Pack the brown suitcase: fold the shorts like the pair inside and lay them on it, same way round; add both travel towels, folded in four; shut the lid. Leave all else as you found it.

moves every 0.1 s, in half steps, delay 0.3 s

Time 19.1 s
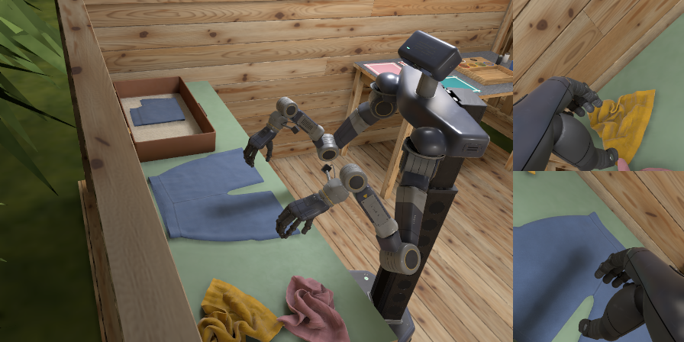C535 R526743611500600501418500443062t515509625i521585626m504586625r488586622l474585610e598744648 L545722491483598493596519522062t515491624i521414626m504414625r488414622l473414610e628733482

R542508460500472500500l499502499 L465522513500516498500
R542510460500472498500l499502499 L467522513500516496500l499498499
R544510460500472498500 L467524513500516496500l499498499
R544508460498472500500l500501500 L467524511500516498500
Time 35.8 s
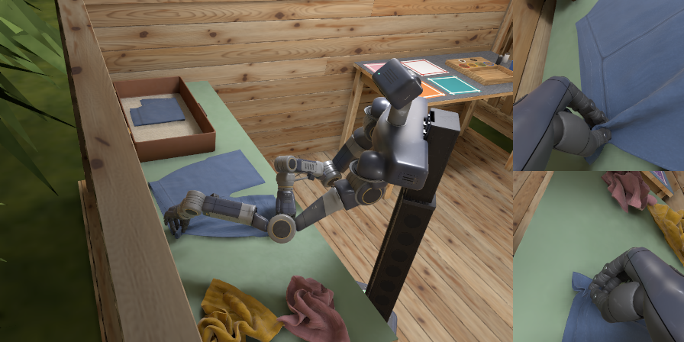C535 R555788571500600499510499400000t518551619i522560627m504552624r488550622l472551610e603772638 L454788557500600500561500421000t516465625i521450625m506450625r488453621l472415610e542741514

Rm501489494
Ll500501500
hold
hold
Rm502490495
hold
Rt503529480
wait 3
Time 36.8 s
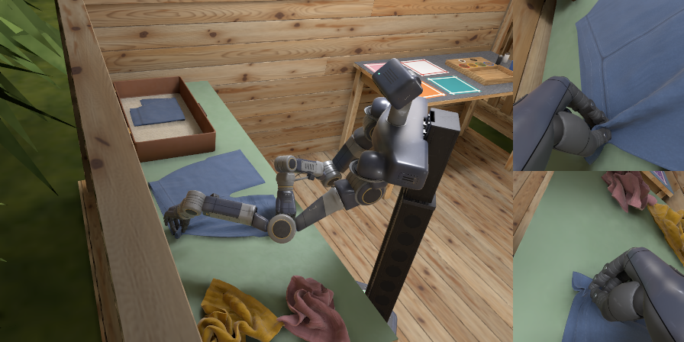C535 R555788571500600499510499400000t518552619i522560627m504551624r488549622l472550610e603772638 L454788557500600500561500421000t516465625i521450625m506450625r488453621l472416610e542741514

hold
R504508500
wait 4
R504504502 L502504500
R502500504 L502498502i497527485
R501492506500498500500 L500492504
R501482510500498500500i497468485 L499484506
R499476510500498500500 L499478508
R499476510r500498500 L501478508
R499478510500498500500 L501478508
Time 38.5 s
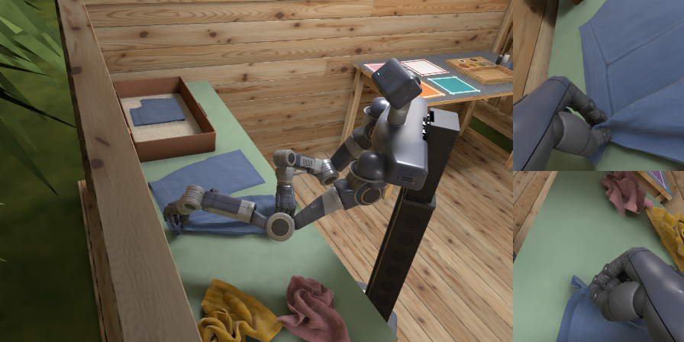C535 R554782574500600500512500401000t518551620i522560627m504551624r487548622l472550610e600770639 L454783559500600500561500421000t516465625i521450626m506450626r488453621l472416610e541740515

R501478508 L501480508
R501484508 L501484506
R501488506 L502488504
hold
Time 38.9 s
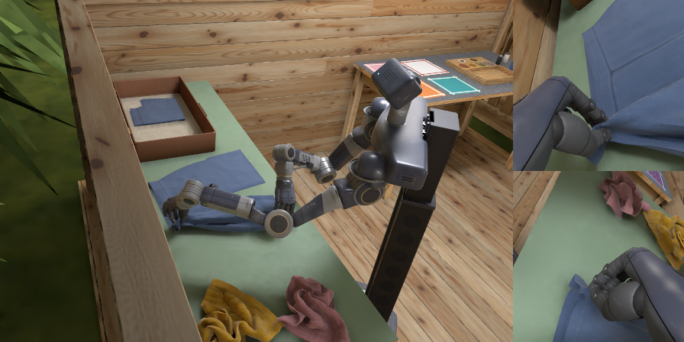C535 R553777576500600500513500401000t518551620i522560627m505551624r487548622l472550610e597768639 L453779561500600500560500420000t516465625i521450626m506450626r488453621l472416610e539737516

hold
hold
hold
hold
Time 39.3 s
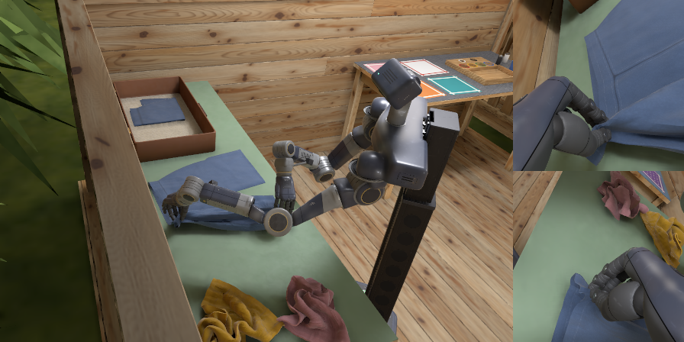C535 R553775577500600500514500401000t518551620i522560627m505551624r487548622l472550610e595767640 L452777562500600500560500420000t516465625i521450626m506450626r488453621l472416610e539736516

hold
R500490504498498500500 L502494504
R497482508496498498500 L501490506
R495472514492498497500 L501484510
R492464517490498497500 L499482514
R490460521490496497500 L498480516
R488462523490496497500e478480518 L498480516500502500500
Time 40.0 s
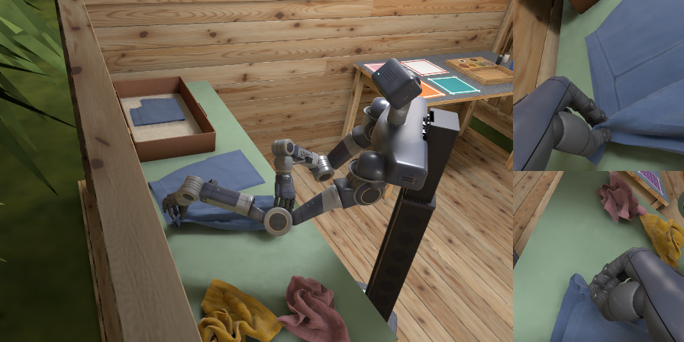C535 R552773577501600499515499401000t518551620i522560627m505551624r487548622l472550610e594766640 L452776562500600500560500420000t516465625i521450626m506450626r488453621l472416610e538736516

R488464523490498495500e479478530 L496480516
R490464525490498495500e481476534 L496480516
R489466527488498497500e485476535 L496482518
R489468527488498497500e487478533 L496482516
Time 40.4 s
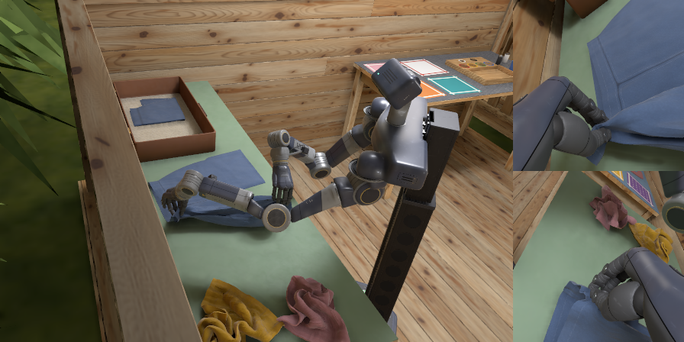C535 R549764582504599491517490402000t518551620i522560627m505551624r487548622l472550610e589762644 L451772565500600500560500420000t516465625i521450626m506450626r488453621l472416610e536732519

R492476523492498497500e489480527 L499486514
R494484518494500497500e494486520 L501490510
R497492510
L502496500
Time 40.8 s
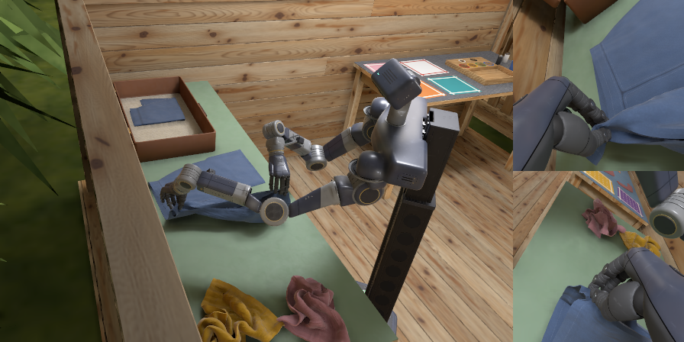C535 R547757586507598483518482403000t518551620i522560627m505551624r487548622l472550610e587758650 L450769568500600500560500420000t516465625i521450626m506450626r488453621l472416610e535730521

hold
hold
B501499500
B506493500
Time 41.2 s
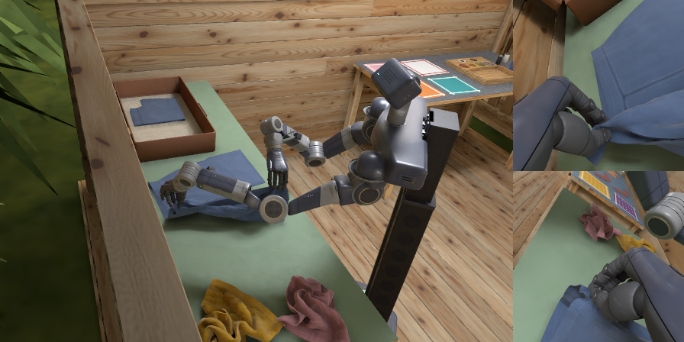C535 R546755589508598481518480404000t518551620i522560627m505551624r487548621l472550610e586756652 L449768570500600500560500420000t516465625i521450626m506450626r488453621l472416610e535729522

B515482500
L501500508500500500500 B525470499
R499500512 B531462499
B533460499
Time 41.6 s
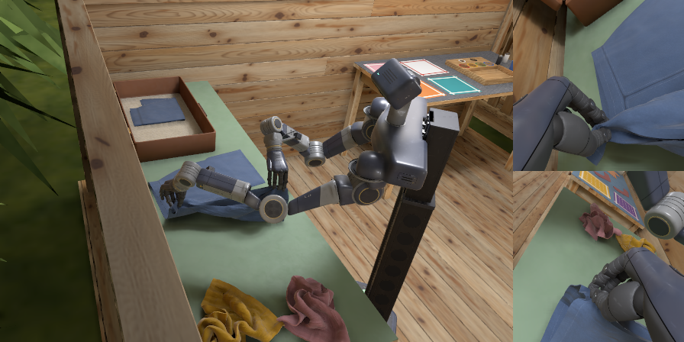C535 R545755589508598481518480404000t518551620i522560627m505551624r487548621l472550610e586756654 L449768570500600500560500420000t516465625i521450626m506450626r488453621l472416610e534729524

B530464499
B523473500
B513485500
hold
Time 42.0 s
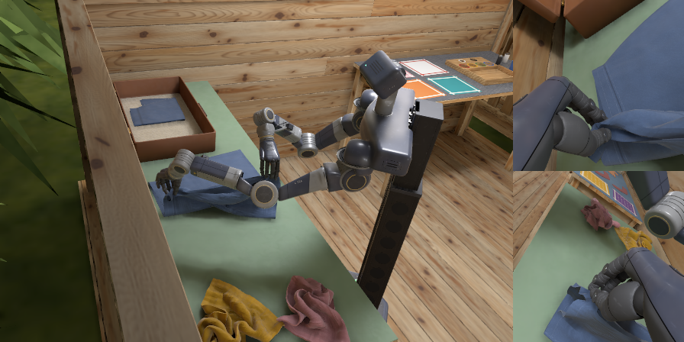C535 R537755612508598480517479404000t518551620i522560627m505551624r487548621l472550610e577756677 L440768594500600500559499419000t516465625i521450626m506450626r488453621l472416610e525729548

hold
hold
hold
hold
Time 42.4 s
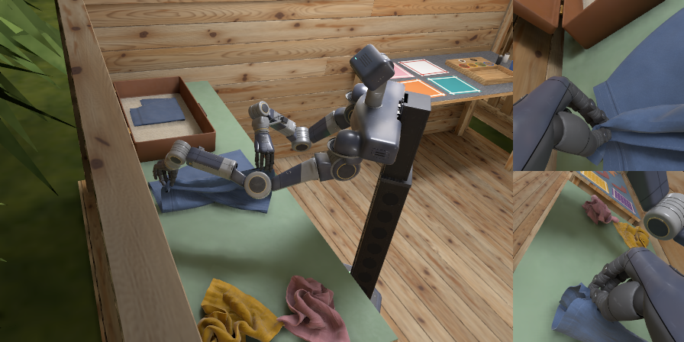C535 R534755619508598480517479404000t518551620i522560627m505551624r487548621l472550610e575756682 L437768601500600500559500419000t516465625i521450626m506450626r488453621l472416610e523729552

hold
L504496500
hold
hold
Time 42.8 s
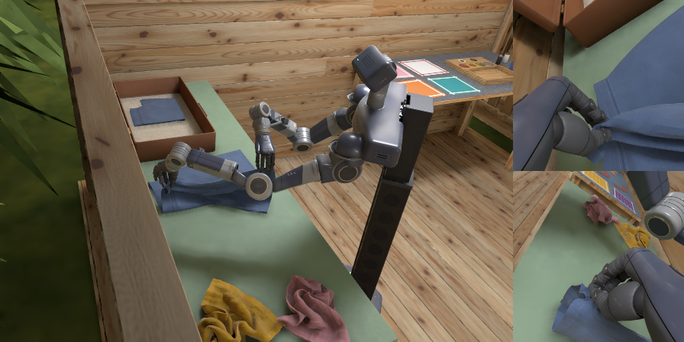C535 R534755618508598481517480404000t518551620i522560627m505551624r487548621l472550610e575756681 L438768599500600500559500419000t516465625i521450626m506450626r488453621l472416610e523729552

hold
hold
hold
hold
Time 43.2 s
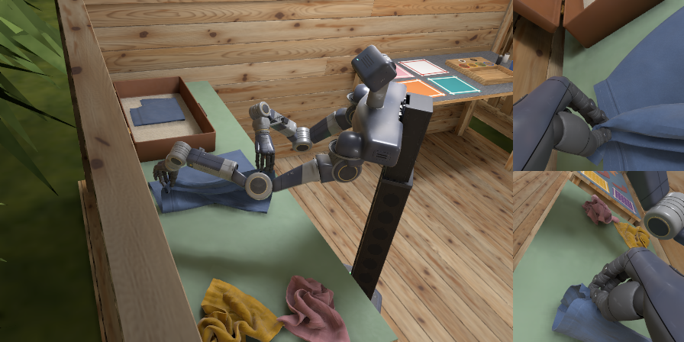C535 R534755618508598481517480404000t518551620i522560627m505551624r487548621l472550610e575756681 L438768599500600500559500419000t516465625i521450626m506450626r488453621l472416610e523729552

L504496498 B501499500
L506496497
L507498495 B502498500
L507500493 B503496500
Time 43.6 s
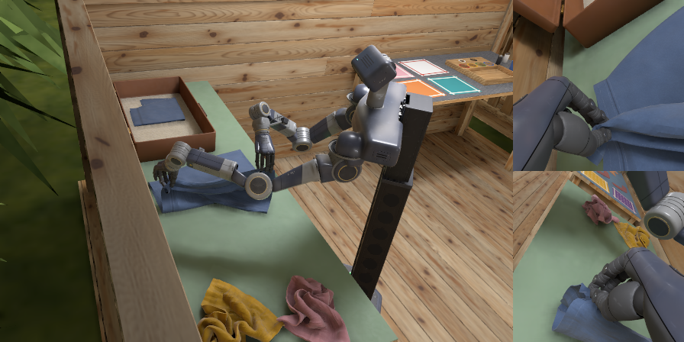C535 R534755618508598481517480404000t518551620i522560627m505551624r487548621l472550610e575756681 L438768599500600500559500419000t516465625i521450626m506450626r488453621l472416610e523729552

L507498491 B504495500
L509498489 B505495500
L512498485 B506494500
L510498483 B506493500
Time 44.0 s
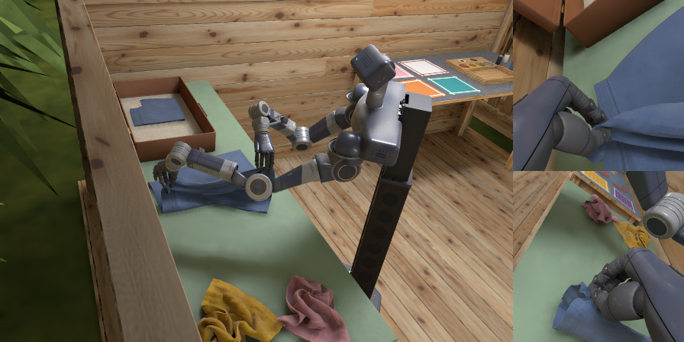C535 R534755619508598481517480404000t518551620i522560627m505551624r487548621l472550610e575756683 L438768599500600500559500420000t516465625i521450626m506450626r488453621l472416610e523730552

L510498483 B506492499
L514496481 B507492499
L514498477 B508491500
L512500475 B509490500
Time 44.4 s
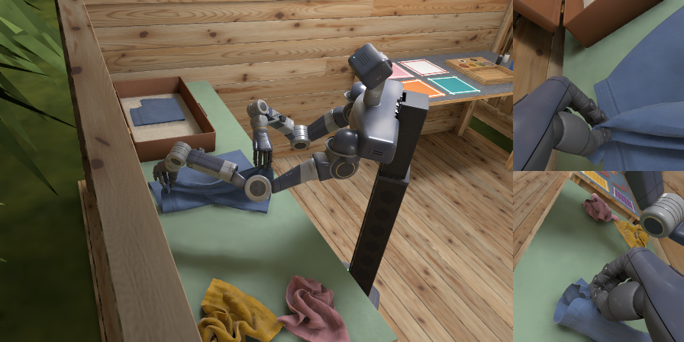C535 R532755623508598481517480404000t518551620i522560627m505551624r487548621l472550610e573756686 L438768599500600500559500419000t516465625i521450626m506450626r488453621l472416610e522731552

L512498475 B510489500
L514496475 B510489500
L517498473 B510489500
L517498472 B510489500
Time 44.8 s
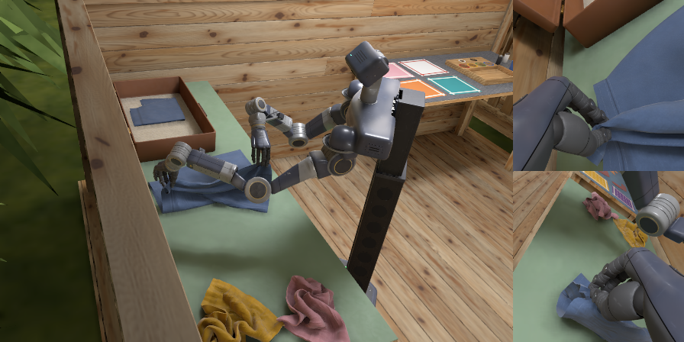C535 R530755628508598481517480404000t518551620i522560627m505551624r487548621l472550610e571756691 L438768599500600500559500419000t516465625i521450626m506450626r488453621l472416610e522734553

L515498471 B511488500
L515498471 B511488499
L515498473 B511488499
L517498472 B511487500
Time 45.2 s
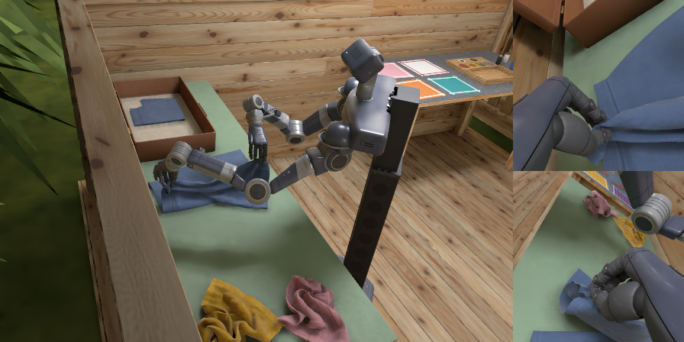C535 R527755634508598481517480404000t518551620i522560627m505551624r487548621l472550610e568756697 L438768599500600500559500419000t516465625i521450626m506450626r488453621l472416610e522737554

L517498470 B511487500
L517498472 B511488500
L515496471 B511488500
L515498471 B510488500
